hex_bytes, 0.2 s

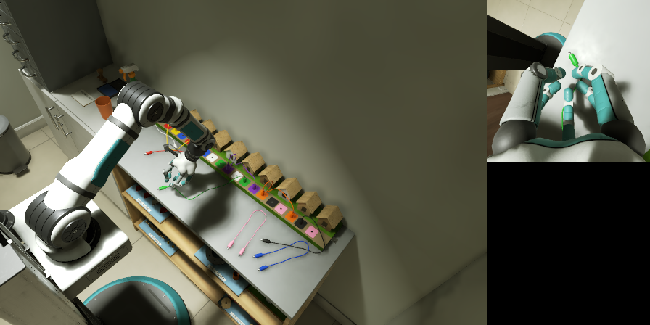R -235 1135 839, -54 82 -19, 77 57 27, 27, tips 0 -22 146, 21 -7 147, 12 17 147, -13 17 147, -21 -7 147. Base. Camera 1203, 4 77 64, 100 -6 0

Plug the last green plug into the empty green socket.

88B7BE9728077E2811D3F800800800800800800800800800800800800800800800800800800
